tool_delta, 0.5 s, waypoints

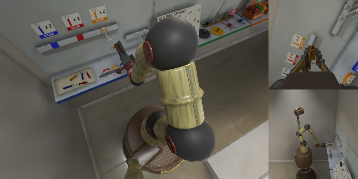R -99 570 607, -42 0 91, 40 90 19, 11. Base. Camera 825, 0 89 45, 100 0 0

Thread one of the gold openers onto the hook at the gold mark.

R510491536500499526489
